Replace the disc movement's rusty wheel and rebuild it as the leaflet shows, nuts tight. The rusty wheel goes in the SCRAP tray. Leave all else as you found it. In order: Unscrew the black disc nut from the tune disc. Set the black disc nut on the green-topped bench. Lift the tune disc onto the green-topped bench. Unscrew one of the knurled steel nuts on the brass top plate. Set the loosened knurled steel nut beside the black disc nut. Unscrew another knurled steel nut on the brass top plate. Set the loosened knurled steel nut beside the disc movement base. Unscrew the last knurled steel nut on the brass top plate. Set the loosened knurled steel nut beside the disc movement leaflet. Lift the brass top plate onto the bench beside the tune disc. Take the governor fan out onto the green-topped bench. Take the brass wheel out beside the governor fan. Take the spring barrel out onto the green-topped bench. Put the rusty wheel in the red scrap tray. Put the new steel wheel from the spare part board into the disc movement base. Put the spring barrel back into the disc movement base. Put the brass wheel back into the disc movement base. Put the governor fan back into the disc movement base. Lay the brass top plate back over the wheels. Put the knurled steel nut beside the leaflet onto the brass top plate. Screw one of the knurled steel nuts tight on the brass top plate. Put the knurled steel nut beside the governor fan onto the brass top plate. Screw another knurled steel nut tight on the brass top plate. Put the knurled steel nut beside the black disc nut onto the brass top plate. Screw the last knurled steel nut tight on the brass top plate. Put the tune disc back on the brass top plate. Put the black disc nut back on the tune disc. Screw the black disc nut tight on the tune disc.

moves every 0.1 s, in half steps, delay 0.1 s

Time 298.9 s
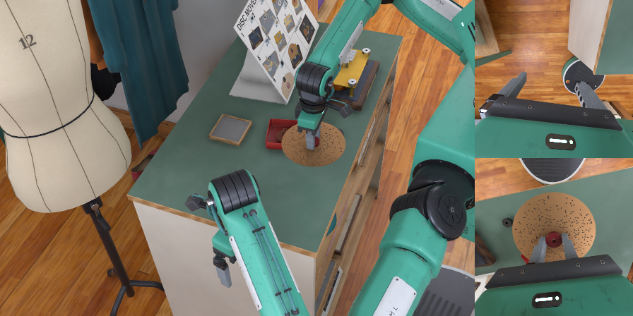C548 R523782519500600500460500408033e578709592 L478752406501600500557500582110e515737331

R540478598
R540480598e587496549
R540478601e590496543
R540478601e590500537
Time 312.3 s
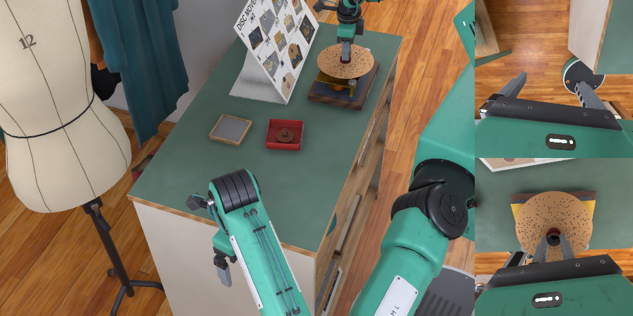C548 R554776599500600500531500595025e645722617 L478752406501600500557500582110e515737331

R499502501503606500500
R500502503503610500500
R500502503503610500500e496490499
R500502503501610499500
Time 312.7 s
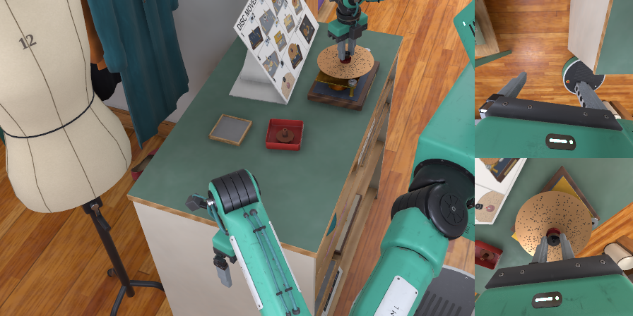C548 R553776599500600499589500545025e645722617 L478752406501600500557500582110e515737331

R500502503501612499500
R500502503501610499500
R501502504501608499500e497496500
R503502503501610499500
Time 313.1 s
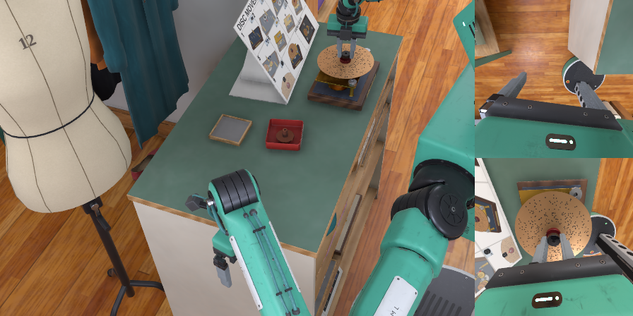C548 R553776599500600499594500465025e645721617 L478752406501600500557500582110e515737331

R503502503501612499500
R503502503501610499500e493490499
R503502503501610499500
R504502501500612497500
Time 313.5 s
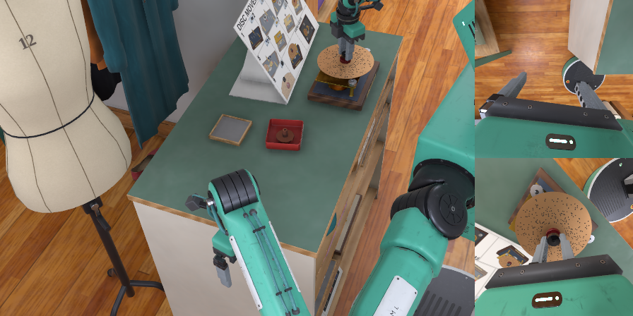C548 R553777599499600500536500407025e645719617 L478752406501600500557500582110e515737331

R504502501500610497500
R504502501501610499500e493492499
R503502500501610499500
R504502499501610499500
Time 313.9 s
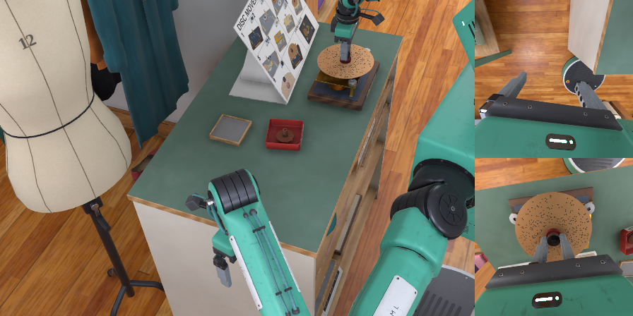C548 R553777599499600500456500410025e645718617 L478752406501600500557500582110e515737331

R504502499501610499500e497496500
R504502499500610497500
R503502497500612497500e497492500
R503502497500610497500
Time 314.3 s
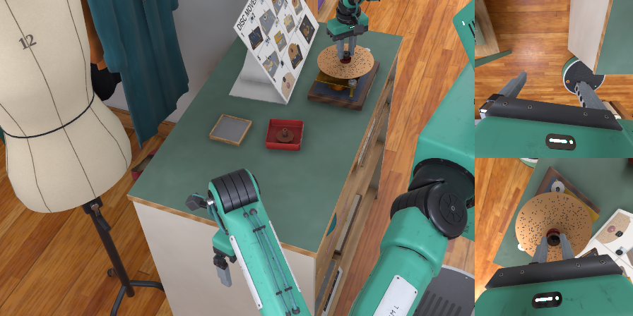C548 R553777599499600500404499473025e645718617 L478752406501600500557500582110e515737331

R501502499500610497500
R501502499500610497500e493490499
R501502499500608500500
R500502497500602500510
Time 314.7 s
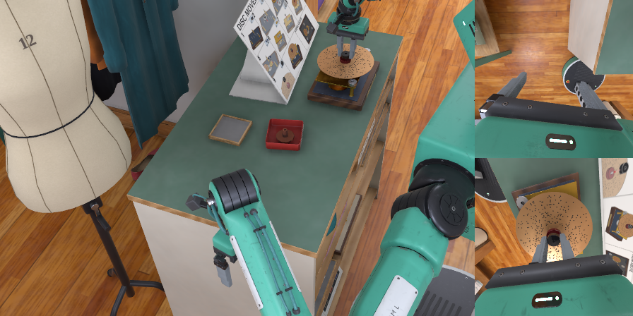C548 R553777599499600500415499553025e645716616 L478752406501600500557500582110e515737331

R500502497499564499509
R499502499499522499500
hold
R504496499501492501500
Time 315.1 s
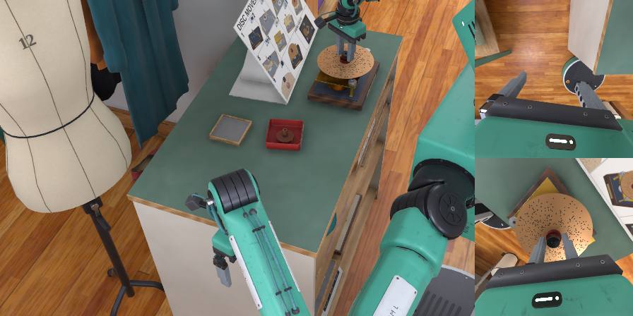C548 R553777599500600500442500581034e645716616 L477752406501600500557500582110e515737331

R504496499501454501500
R503498500500414500500e497498500
R501500501500394500500
R500498500499390501500
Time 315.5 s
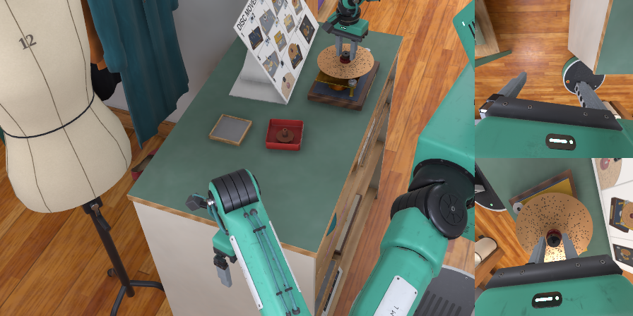C548 R553777599500600500412500548034e645716616 L478752406501600500557500582110e515737331

R503498500499392501500
R504500499500392500500e499504501
R503500500500392500500
R501498499500390500500
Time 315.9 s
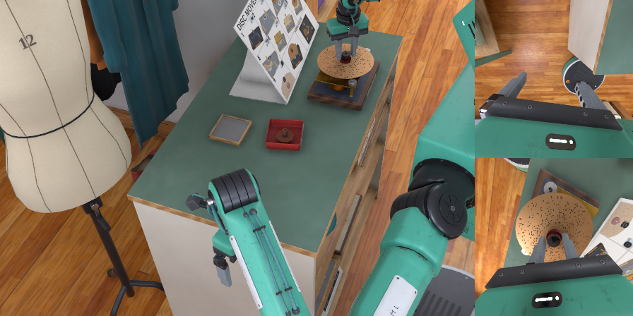C548 R553777599500600500405500468034e645717617 L478752406501600500557500582110e515737331

R501498499499390501500e497502500
R503498500499392501500
R503498500500390500500
R503500500500390500500e499504501
